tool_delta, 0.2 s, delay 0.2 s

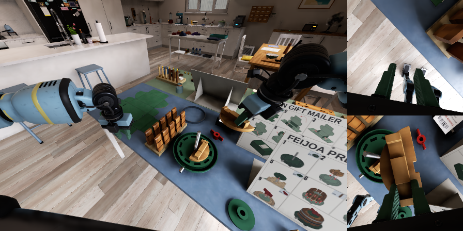R 240 287 290, -10 97 23, 90 -1 43, 21. L -221 416 320, 1 100 0, 100 -1 -6, 31. Base. Camera 587, 0 67 74, 100 0 0

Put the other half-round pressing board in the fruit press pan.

R560422549485501558488 L500500501 B500500500
